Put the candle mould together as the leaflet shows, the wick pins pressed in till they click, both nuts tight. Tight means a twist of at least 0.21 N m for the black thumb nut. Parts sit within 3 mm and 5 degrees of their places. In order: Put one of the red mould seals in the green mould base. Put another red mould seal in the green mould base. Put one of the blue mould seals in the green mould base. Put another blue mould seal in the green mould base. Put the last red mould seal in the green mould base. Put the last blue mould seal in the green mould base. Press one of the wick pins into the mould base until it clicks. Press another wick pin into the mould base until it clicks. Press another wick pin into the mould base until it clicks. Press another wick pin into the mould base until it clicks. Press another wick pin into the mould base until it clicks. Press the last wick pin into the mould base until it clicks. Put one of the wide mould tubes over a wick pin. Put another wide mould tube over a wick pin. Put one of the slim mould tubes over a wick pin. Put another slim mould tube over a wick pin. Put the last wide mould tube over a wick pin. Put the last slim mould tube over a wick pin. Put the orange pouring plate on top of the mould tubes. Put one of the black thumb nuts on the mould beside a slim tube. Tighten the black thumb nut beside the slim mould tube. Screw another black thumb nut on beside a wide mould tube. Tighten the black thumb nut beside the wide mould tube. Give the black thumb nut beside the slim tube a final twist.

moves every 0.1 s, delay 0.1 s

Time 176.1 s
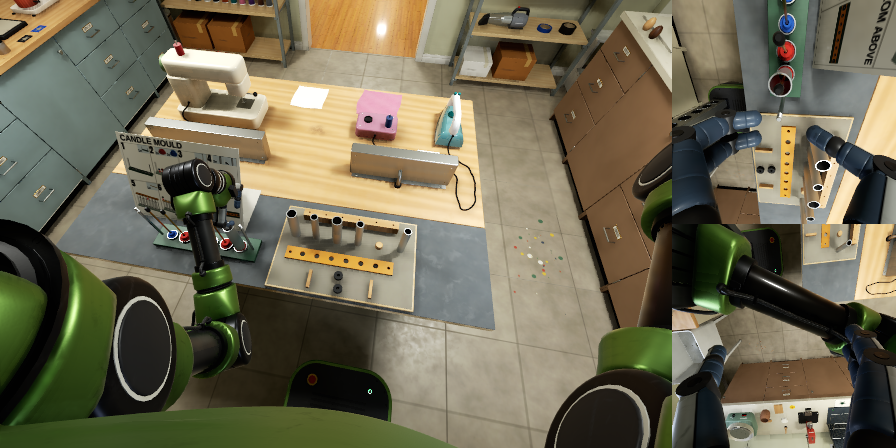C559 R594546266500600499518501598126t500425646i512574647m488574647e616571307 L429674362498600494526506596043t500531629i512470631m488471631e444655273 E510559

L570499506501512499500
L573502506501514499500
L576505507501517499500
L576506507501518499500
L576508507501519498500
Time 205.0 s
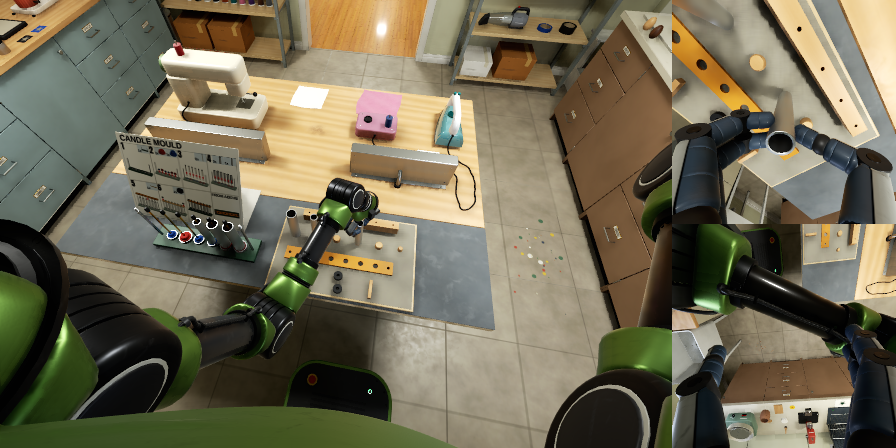C559 R594546266500600499518501598126t500425646i512574647m488574647e616571307 L520698366498600499580502560017t500517629i512483631m488484631e464652281 E510559

L487465498500498500500t500493496i500507497m500506497
L475466497499497500500t500492496
L462466495499496500500i500508496m500507496
L449466494499495500500
L439466493499493501500
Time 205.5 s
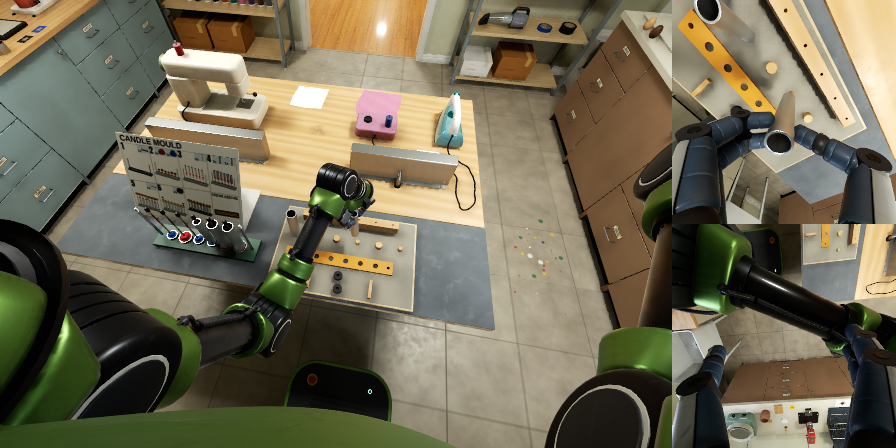C559 R594547266500600499518501598126t500425646i512574647m488574647e616571307 L515685365499600499579502562016t500516628i512483631m488484630e462652281 E510559

L432466493499492501500
L428467493499490501500
L426468494499489501500
L426468495499488501500
L426468498499488501500
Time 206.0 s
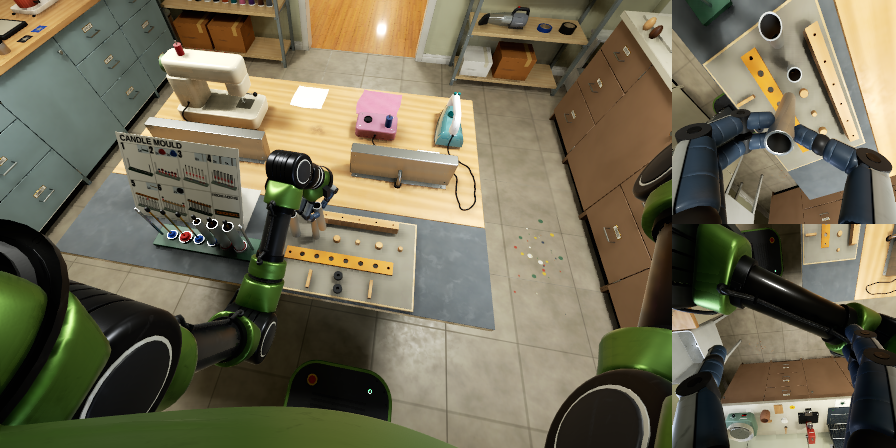C559 R594546266500600499518501598126t500425646i512574647m488574647e616571307 L486669363499600498570502571016t500516628i512483631m488484630e454654278 E510559

L426469501499487501500
L426468503499486502500
L426467504498485502500
L426467503498484502500
L425470502498484501500
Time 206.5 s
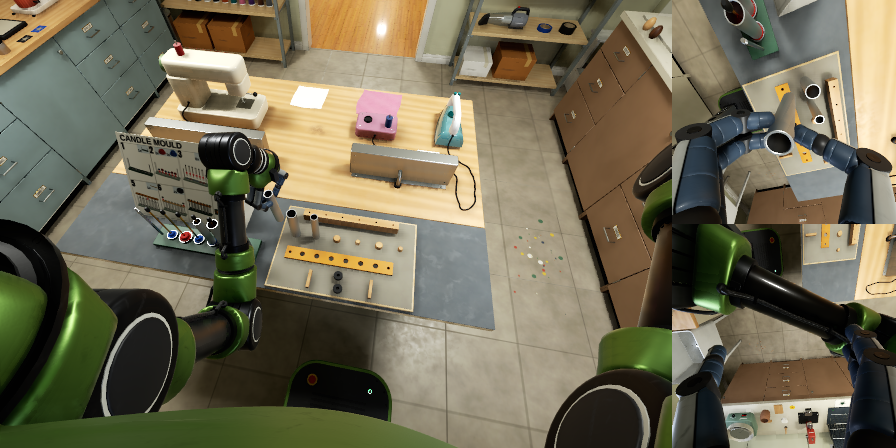C559 R594546266500600499518501598126t500425646i512574647m488574647e616571307 L458657363499600497557503582016t500516628i512483631m488484630e448653283 E510559

L423476502499484501500
L421484502499484501500
L420493503499484501500
L420501504498484501500
L422507505499484501500
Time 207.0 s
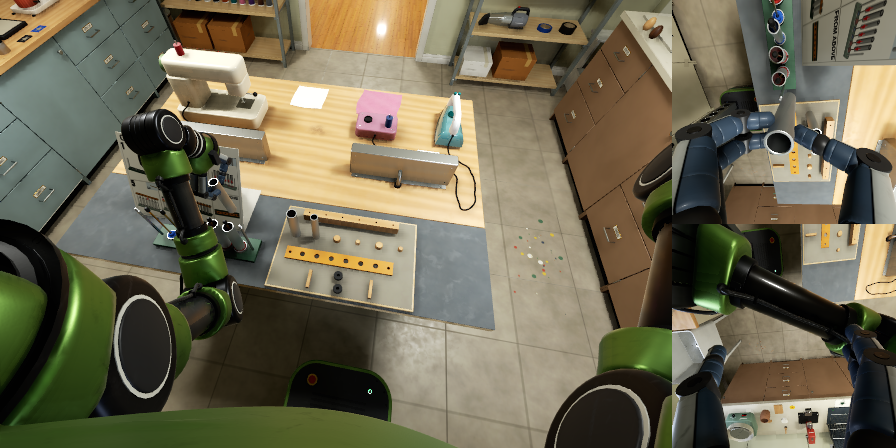C559 R594546266500600499518501598126t500425646i512574647m488574647e616571307 L422647365499600494534506594016t500516628i512483631m488484630e436649291 E510559

L426509505499486501500
L433510504499489501500
L441510504500493501500
L452509503
L463509502
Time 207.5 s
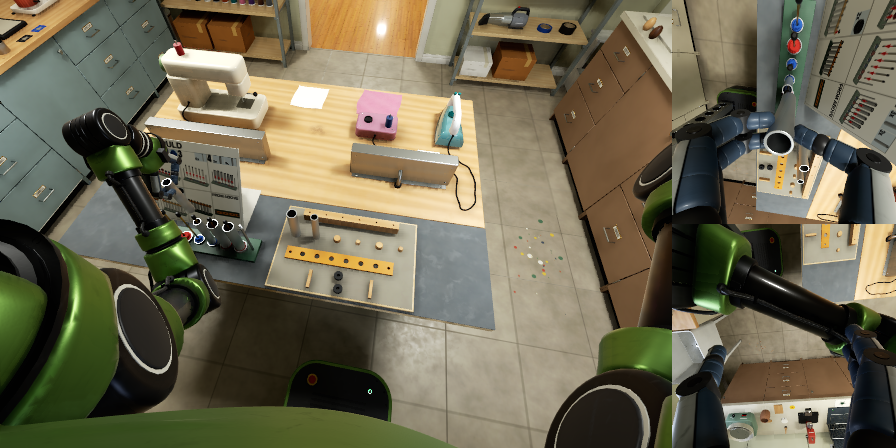C559 R594546266500600499518501598126t500425646i512574647m488574647e617571307 L395650367500600492516508598016t500516628i512483631m488484630e425645294 E510559

L476506501t500493497i500509495
L487503500500500501500
hold
hold
hold
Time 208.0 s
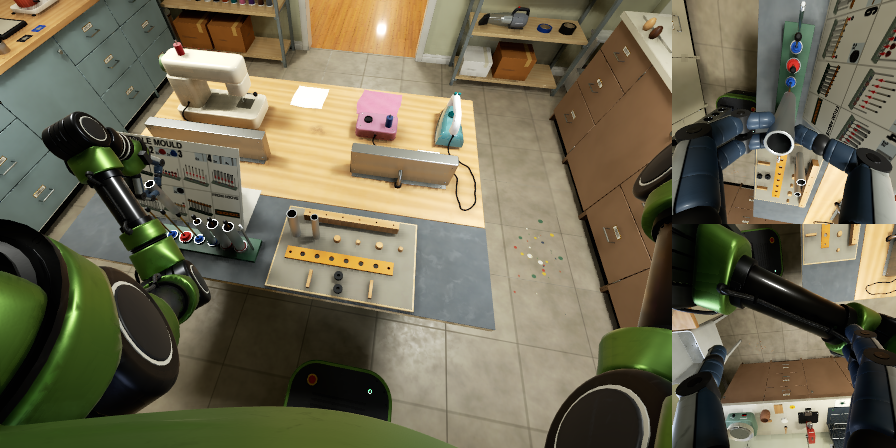C559 R594546266500600499518501598126t500425646i512574647m488574647e617571307 L382653368500600492514508599016t500516628i512483630m488484630e421643295 E510559

hold
hold
L501499498
L502499498
hold
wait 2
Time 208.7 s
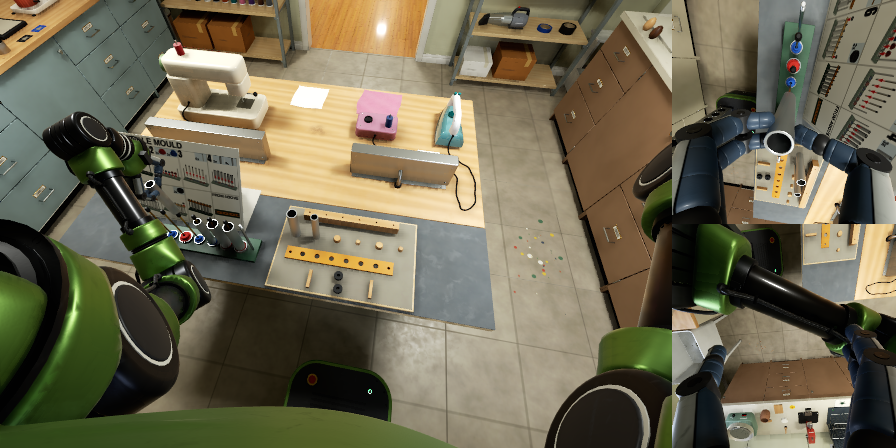C559 R594546266500600499518501598126t500425646i512574647m488574647e617571307 L382653368499600492514508599016t500516628i512483630m488484630e421643295 E510559

Lt500494498
hold
L500500499
L500505499500500501500
L501512500499500502500
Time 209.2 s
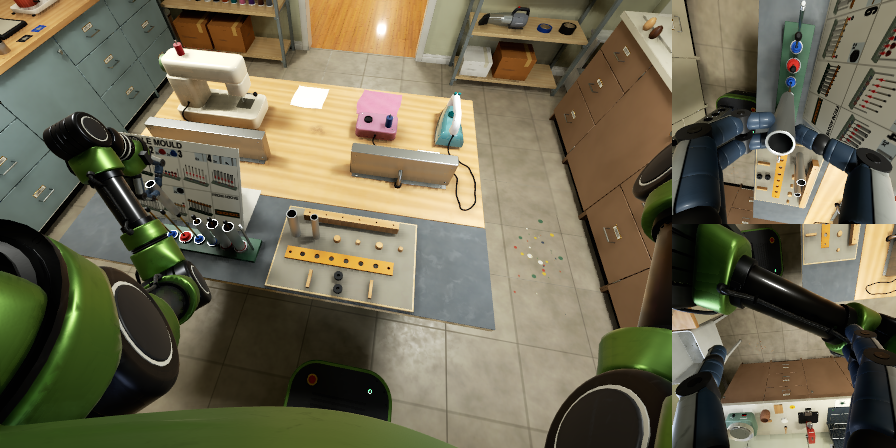C559 R594546266500600499518501598126t500425646i512574647m488574647e617571307 L382653368499600492514508599016t500517629i512483630m488484630e421643295 E510559

L501524500
L501536499
L500548498
L500556498
L500559499
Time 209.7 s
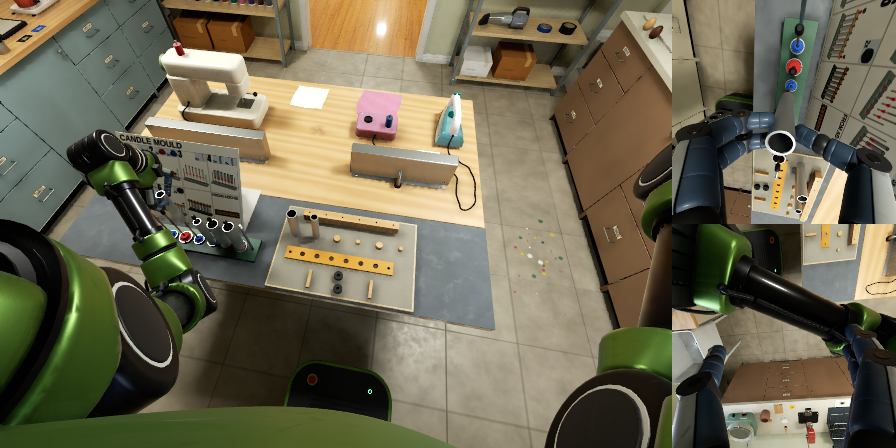C559 R594546266500600499518501598126t500425646i512574647m488574647e617571307 L382667368498600491514509599016t500517629i512483630m488484630e424646291 E510559

L500559499
L500551499
L500543498
L500531499
L500524499
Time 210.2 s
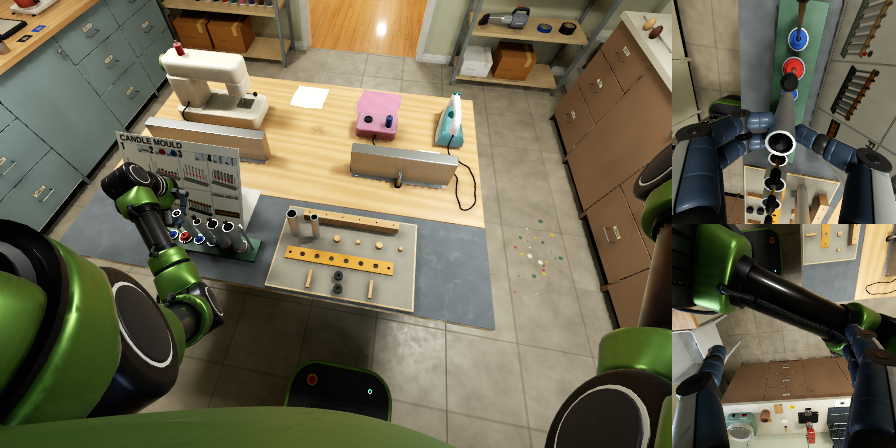C559 R594546266500600499518501598126t500425646i512574647m488574647e617571307 L382690368498600491514510599016t500517629i512483630m488484630e428649286 E510559

L500516499
L500513499
hold
hold
hold
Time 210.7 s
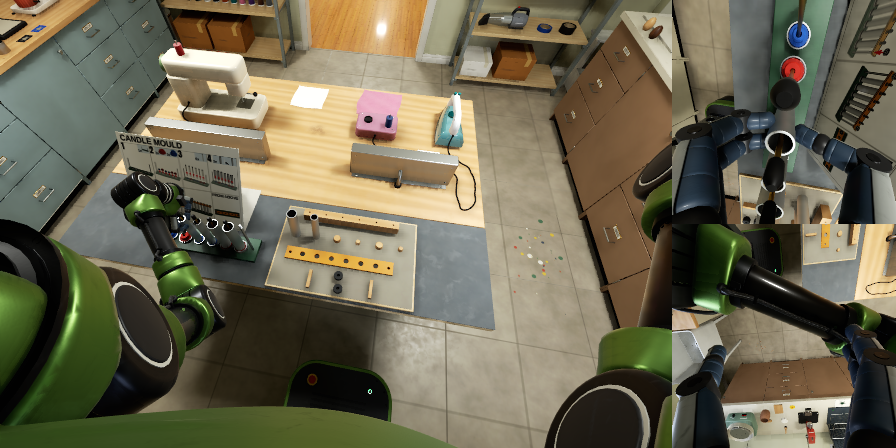C559 R594546266500600499518501598126t500425646i512574647m488574647e617571307 L382696368498600491514509599016t500517629i512483630m488484630e428650284 E510559

Lt500495498i500507496m500505497
Lt500498499i500502499m500502499
Lt500501500i500499500m500499500
Lt500502500i500498500m500498500
L500495498t500504500i500497500m500496500
L500487498t500505500i500496500m500495500
L500475499t500507500i500493500m500493500
L500465499i500495500
L501460499
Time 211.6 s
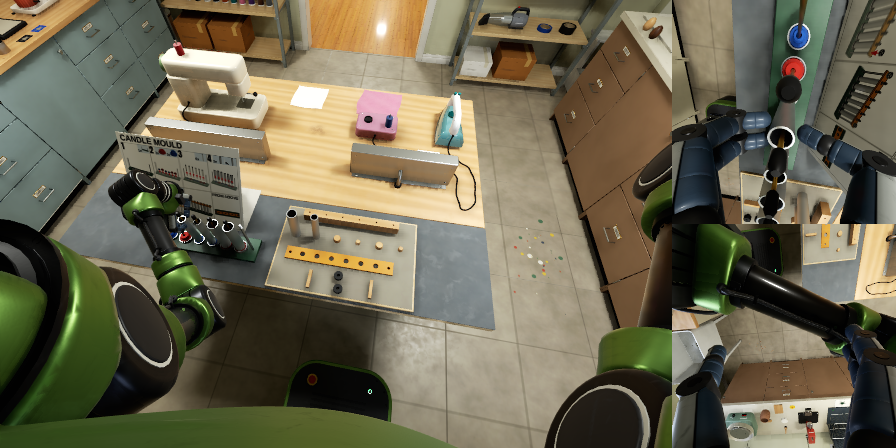C559 R594546266500600499518501598126t500425646i512574647m488574647e617571307 L382693368498600491514509599027t500523629i512478630m488479630e428650284 E510559

L503460499t500504500i500497500m500496500
L513465500t500505500i500495500m500495500
L525471502500502499500
L542477503501504499500
L556482504501507499500
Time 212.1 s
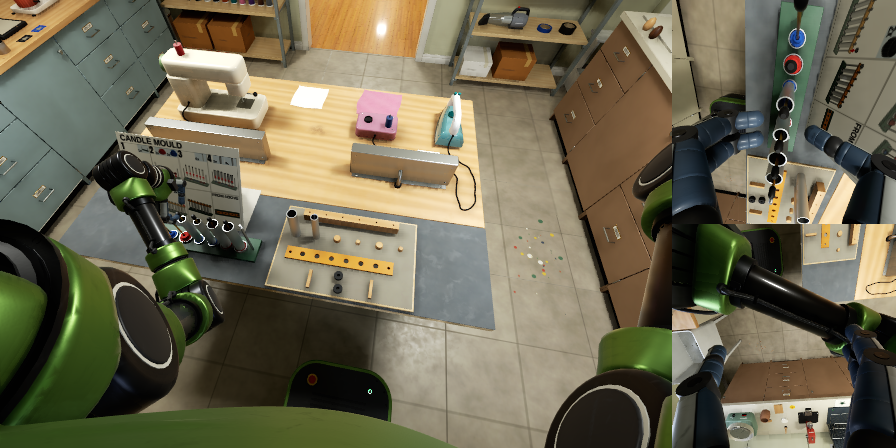C559 R594546266500600499518501598126t500425646i512574647m488574647e617571307 L386677369497600492514509599041t500530629i512472631m488472630e428649287 E510559

L569488506502509499500
L577494507502511499500
L581501508502512499500
L582506508502512499500
L583510508502511498500
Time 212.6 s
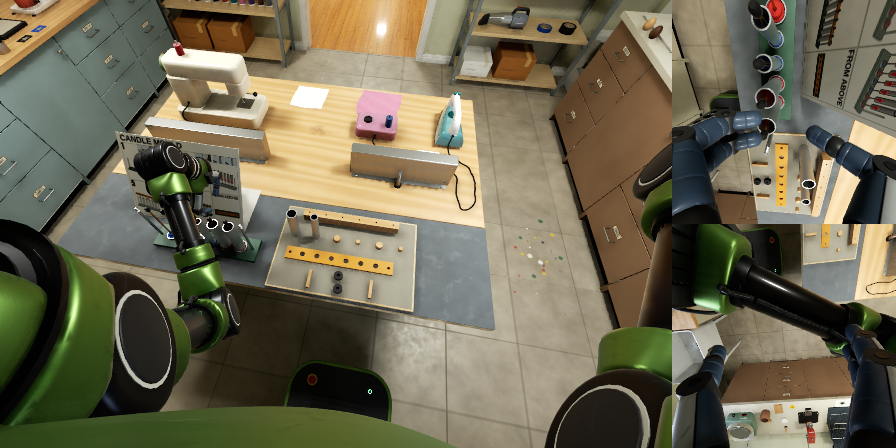C559 R594546266500600499518501598126t500425646i512574647m488574647e616571307 L414673372497600494528506596043t500531629i512470631m488471630e438652284 E510559

L582512508502511498500
L579514508502510498500
L575517507502509498500
L565521505502507498500
L553523504502505498500
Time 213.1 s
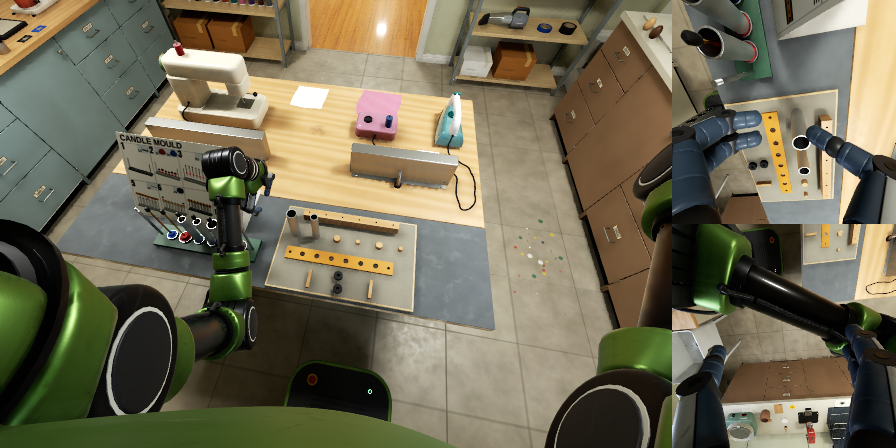C559 R594546266500600499518501598126t500425646i512574647m488574647e616571307 L449678376498600497542504591043t500531629i512470631m488471630e447653281 E510559

L537524502
L523523501501502499500
L511516500
hold
hold
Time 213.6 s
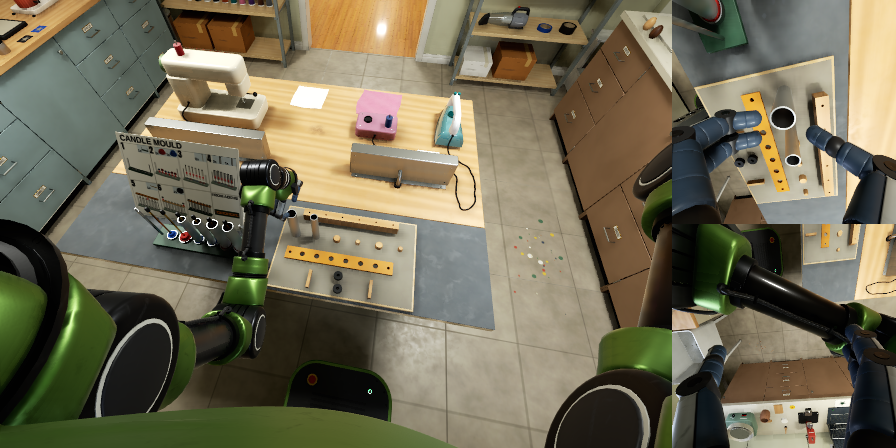C559 R594546266500600499518501598126t500425646i512574647m488574647e616571307 L465688377499600499547502588043t500531629i512470631m488471630e450654279 E510559

hold
L499500499
hold
hold
hold
L498500499
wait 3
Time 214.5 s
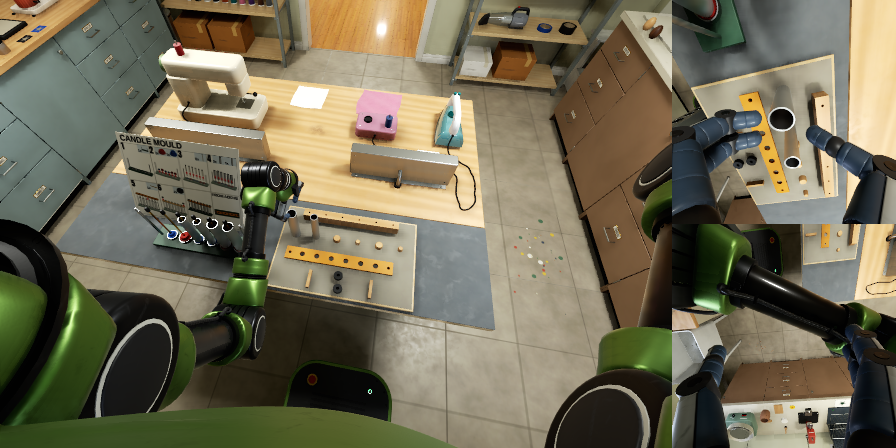C559 R594546266500600499518501598126t500425646i512574647m488574647e616571307 L465689377499600499547501588043t500531629i512470631m488471630e450654278 E510559

L500507498t500497500i500503500m500503500
L501515496499500500500t500497499i500502499m500502500
L501524496t500497500i500503500m500502500
L500527497t500497499i500503500m500502500
L500524498t500500501i500500501m500500501
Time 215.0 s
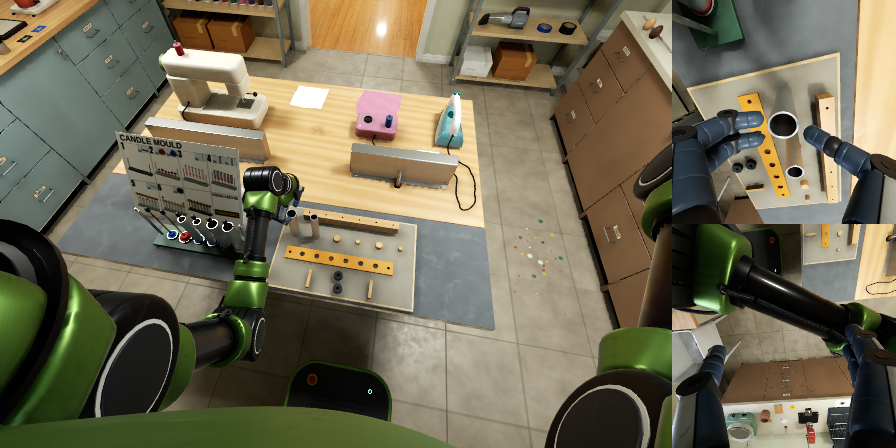C559 R594546266500600499518501598126t500425646i512574647m488574647e616571307 L465694376499600498547502588038t500528629i512473630m488473630e450654277 E510559

L499518499t500497499i500502500m500503500
L499510499t500497500i500503500m500503500
L499505499t500495500i500505500m500505500
Lt500496501i500505500m500505500
Lt500496501i500505500m500505500
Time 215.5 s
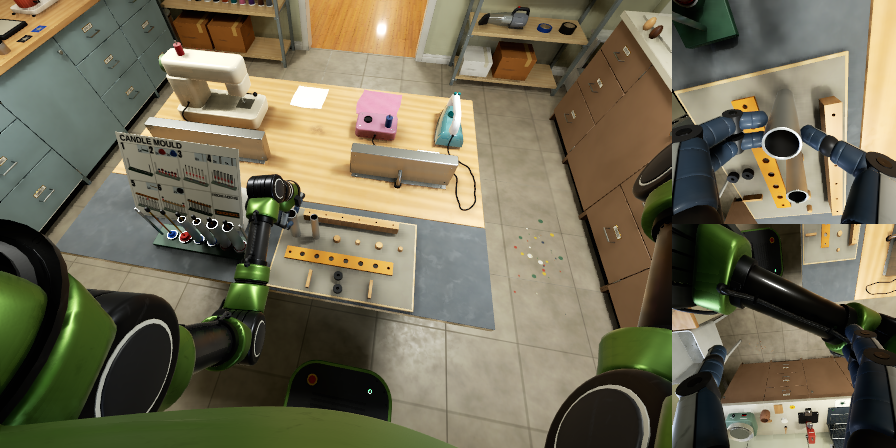C559 R594546266500600499518501598126t500425646i512574647m488574647e616571307 L465700376499600498547502588031t500524629i512476631m488476630e450655276 E510559

Lt500501500i500505500m500501500
Lt500498498i500501499m500501499
Lt500493496i500503498m500504498
Lt500489495i500505497m500507497
L499495499t500493497i500504498m500505498
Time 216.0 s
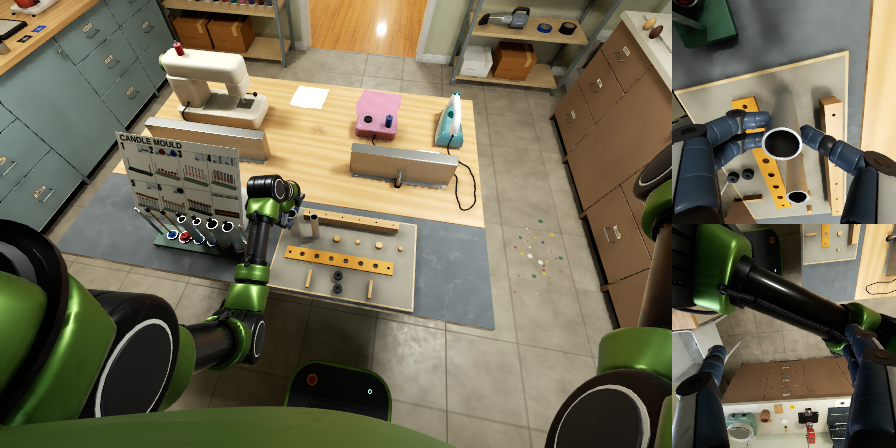C559 R594546266500600499518501598126t500425646i512574647m488574647e616571307 L465701376499600498547502588026t500522629i512479630m488479630e450655276 E510559

L499487499i500505498
L499477500m500506498
L499470500
L495465499t500493497i500506497
L487464498t500492496i500507497m500507497
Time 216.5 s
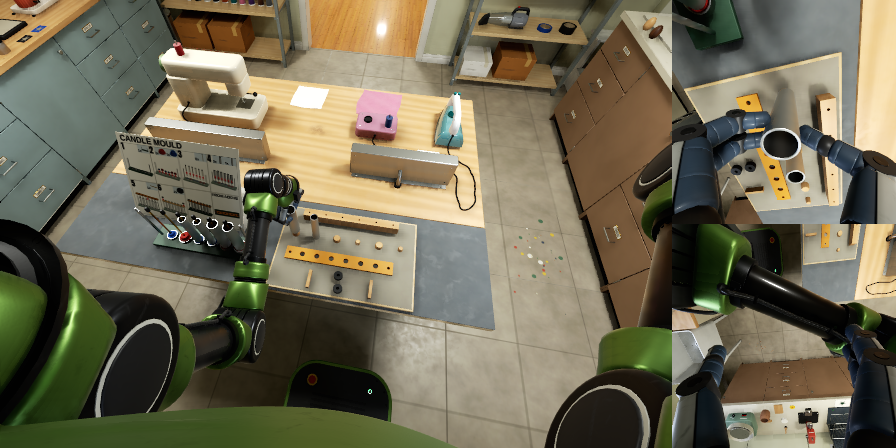C559 R594546266500600499518501598126t500425646i512574647m488574647e616571307 L465693376499600498547502588026t500521629i512479630m488479631e450655277 E510559

L474463498500499500500t500491496m500508497
L461462497500498500500i500508497
L448461496499497500500
L439460496499496501500m500508496
L432460496498495501500
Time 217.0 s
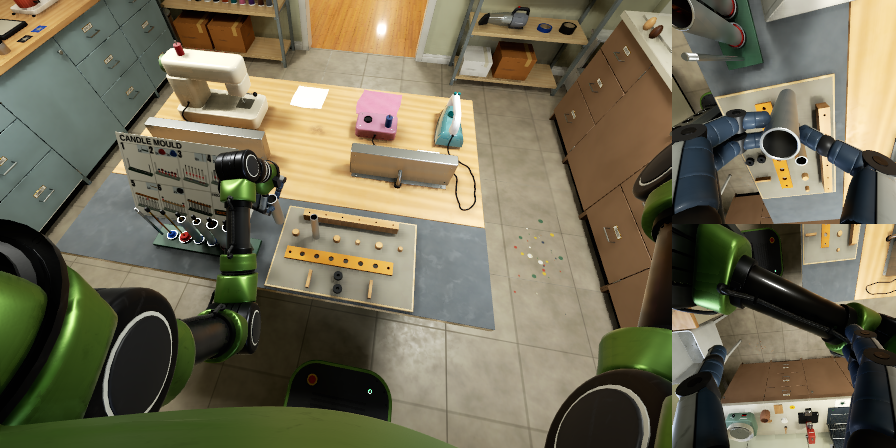C559 R594546266500600499518501598126t500425646i512574647m488574647e616571307 L451677375499600498545502589025t500521628i512479631m488479631e448654280 E510559

L428461496498494501500
L426464495498494501500
L425466495498493501500
L425467494498493501500
L424467494498493501500
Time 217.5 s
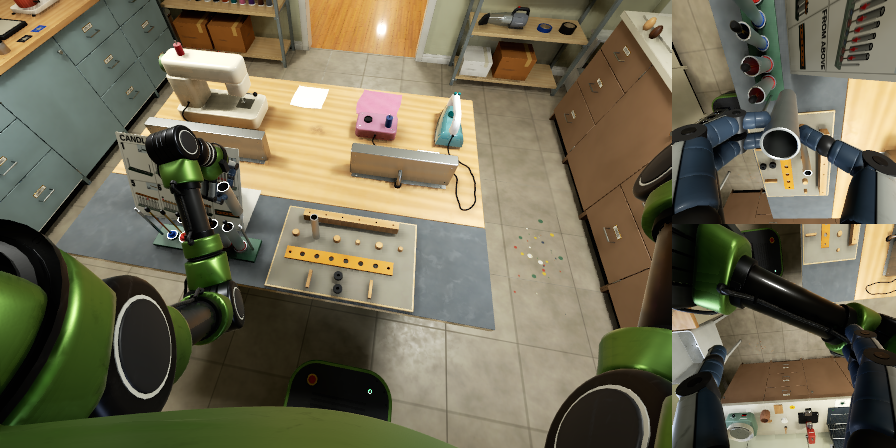C559 R594546266500600499518501598126t500425646i512574647m488574647e616571307 L421662374499600496537504593025t500521628i512479631m488479631e439650288 E510559

L425468494498493502500
L425469494498493502500
L429473494498494501500
L434479494499495501500
L442488494499496501500
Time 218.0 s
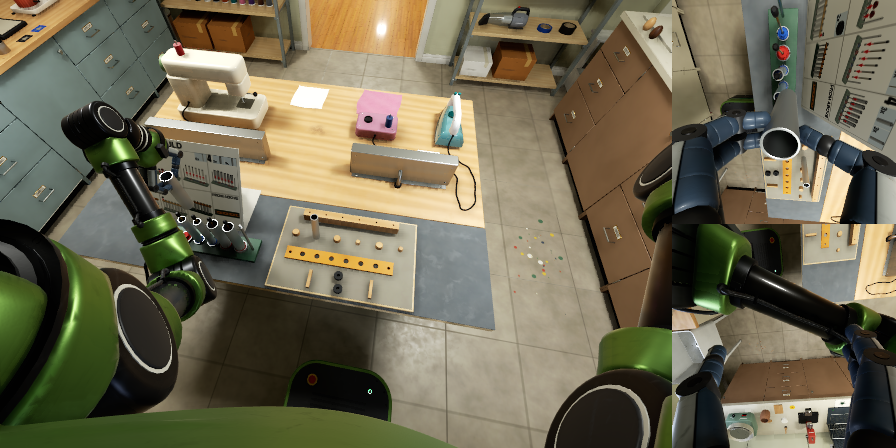C559 R594546266500600499518501598126t500425646i512574647m488574647e617571307 L389649372498600493527508596025t500521628i512479631m488479631e423643298 E510559

L450498495499496501500
L461507495499497501500
L473514497
L484514497500499501500t500492497i500508496m500509496
L492509498
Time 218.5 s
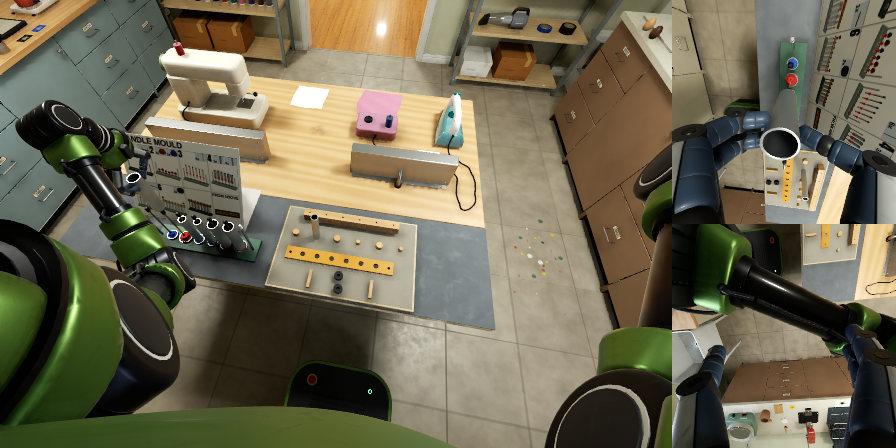C559 R594546266500600499518501598126t500425646i512574647m488574647e617571307 L371651370498600491523509597025t500521628i512479631m488479631e414638300 E510559

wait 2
L501499499
hold
L501499499
hold
L502499499
hold
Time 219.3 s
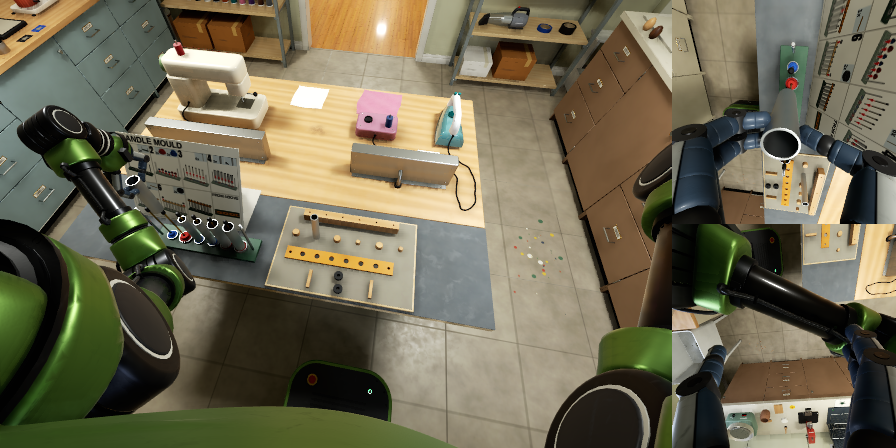C559 R594546266500600499518501598126t500425646i512574647m488574647e617571307 L370653370497600491522509597025t500521629i512479631m488479631e413638299 E510559

L502498498
hold
hold
hold
L500502499502500499500
L500504499503500498500
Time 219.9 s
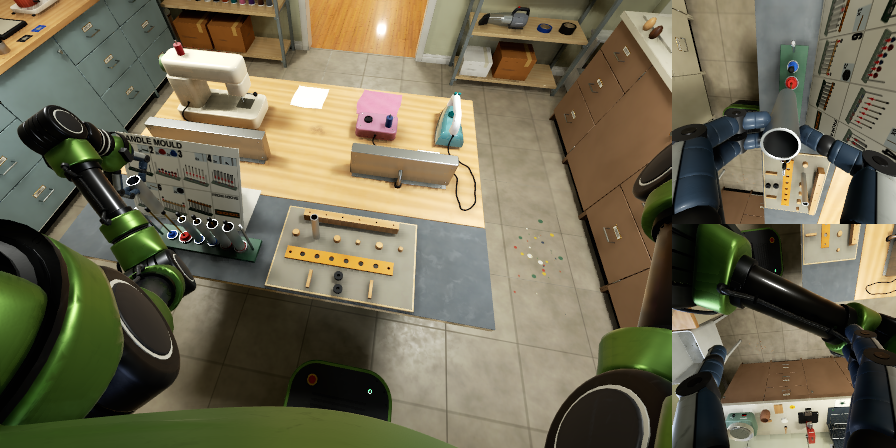C559 R594546266500600499518501598126t500425646i512574647m488574647e617571307 L370652370497600491522509597025t500521629i512479631m488479631e414638299 E510559

L500507499503500498500
L501510498
L501521498
L501533498
L500547499
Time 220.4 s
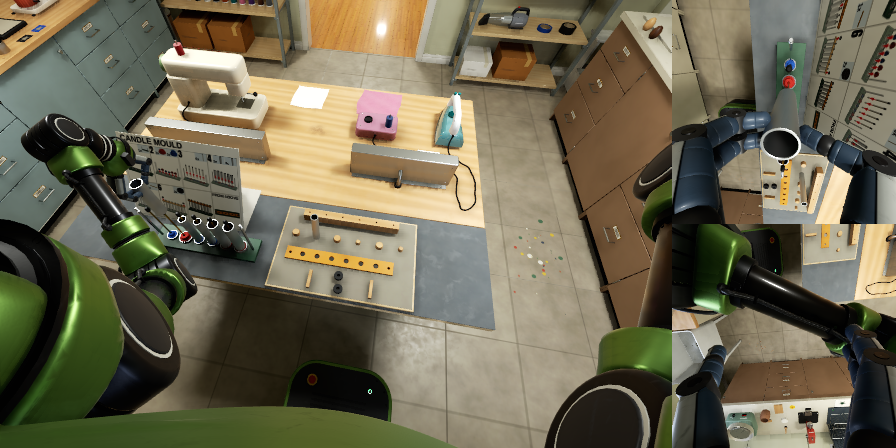C559 R594546266500600499518501598126t500425646i512574647m488574647e617571307 L370657370499600494523506597025t500521629i512479631m488479631e415640297 E510559

L500556499
L500560499
L501560498t500493498
L501552498
L501542498
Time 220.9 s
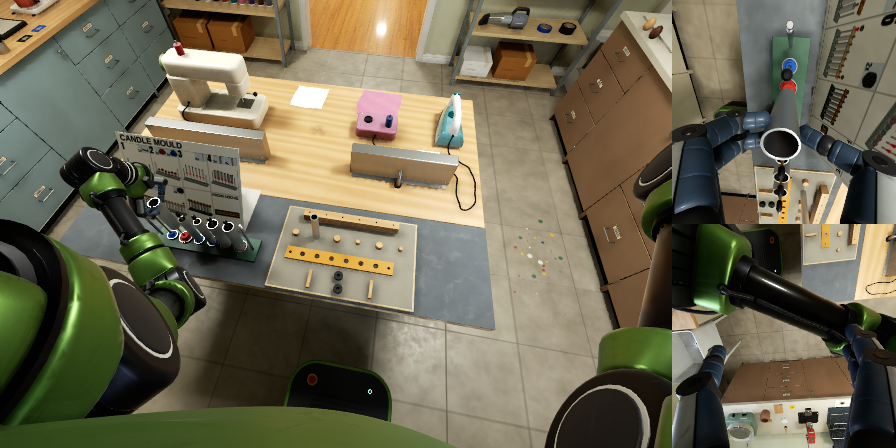C559 R594546266500600499518501598126t500425646i512574647m488574647e617571307 L370680370500600494523506597025t500521629i512479631m488479631e419644291 E510559

L500531499
L500524499
L500517499
L501512499
L501510498
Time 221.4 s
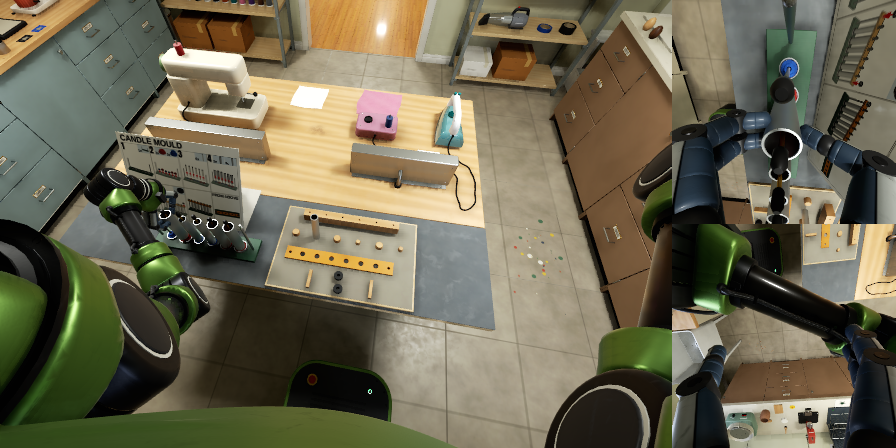C559 R594546266500600499518501598126t500425646i512574647m488574647e617571307 L370693371499600494523506597025t500522629i512479630m488479630e420646290 E510559

L501508499
hold
hold
hold
hold
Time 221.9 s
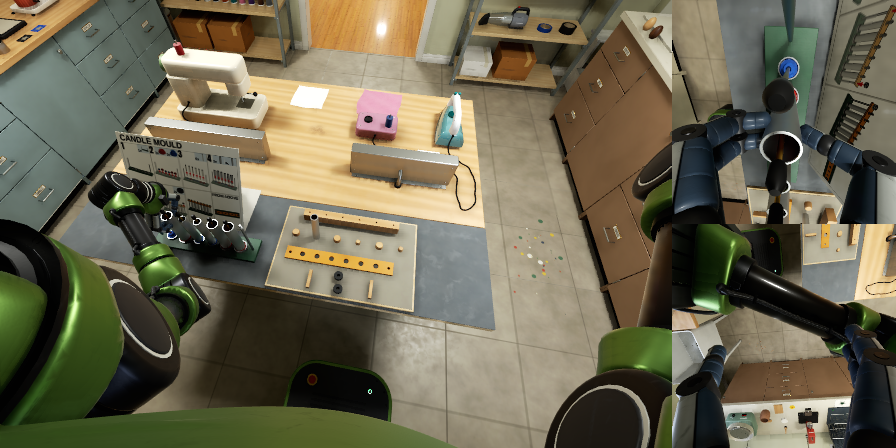C559 R594546266500600499518501598126t500425646i512574647m488574647e617571306 L370696370499600494523506597025t500522629i512479630m488480630e421646289 E510559

hold
hold
L500498499
Lt500491496
hold
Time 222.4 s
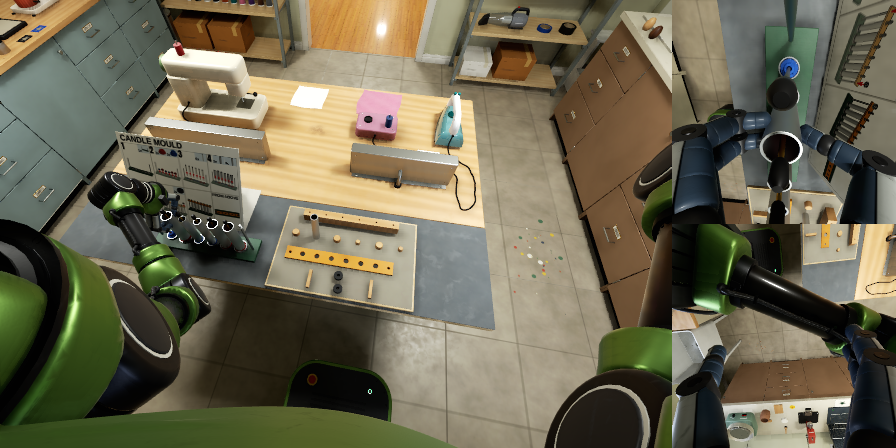C559 R594546266500600499518501598126t500425646i512574647m488574647e617571307 L370696370499600494523506597025t500522629i512479630m488480630e421646289 E510559

hold
hold
Lt500496498i500504498m500504498
Lt500500501i500501500m500501500
Lt500502500i500498500m500499500
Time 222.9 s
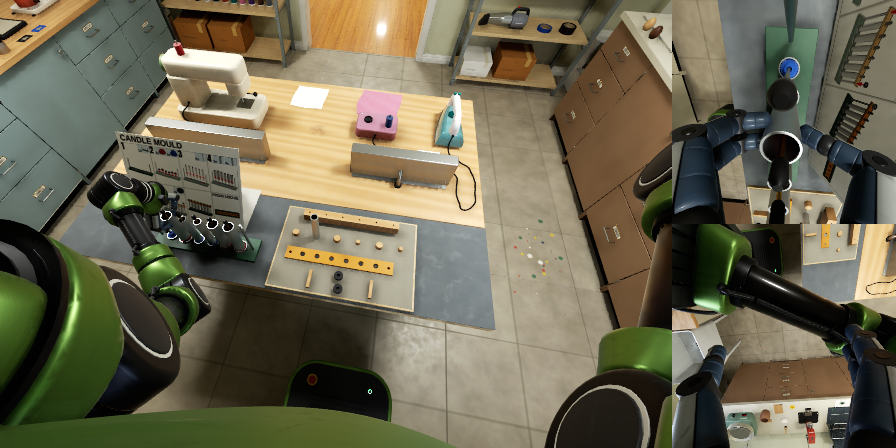C559 R594546266500600499518501598126t500425646i512574647m488574647e617571307 L370696370499600494523506597025t500522629i512479630m488480630e421646289 E510559

L500498499t500503500i500497500m500497500
L500494499t500504500i500496500m500496500
L500487499t500507500i500493500m500492500
L500478499
L500469499
